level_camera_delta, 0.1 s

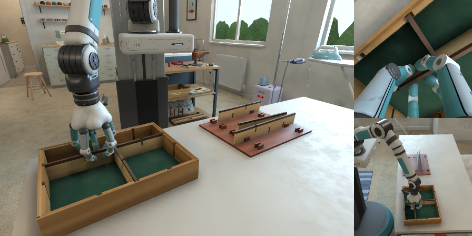R -224 315 496, 1 100 3, 52 2 -85, 26, tips 0 -9 147, 20 -7 145, 16 22 146, -16 22 146, -19 -6 147. Base. Camera 366, 0 39 92, 100 0 0

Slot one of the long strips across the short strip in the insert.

R500498501500500500501t500500500i503501502m500500500r500501500l500500500 B500500500
